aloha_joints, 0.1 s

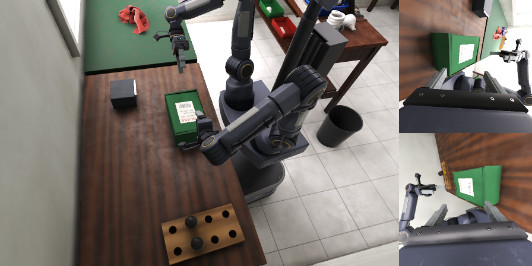R joints -6 -3 -27 108 34 82 -20, 357 -209 202, 13 81 -57, -9 -57 -82, 90. L joints -42 20 -54 99 48 89 -30, 399 95 190, -13 -81 -57, -9 -57 82, 89. Torso joints 354. Camera 636 579 944, -25 -50 -83, -92 38 5
[-0.731, 0.352, -0.934, 1.732, 0.831, 1.547, -0.522, 0.81, -0.108, -0.052, -0.465, 1.877, 0.597, 1.428, -0.351, 0.82, 0.354]

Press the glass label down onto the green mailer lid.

done
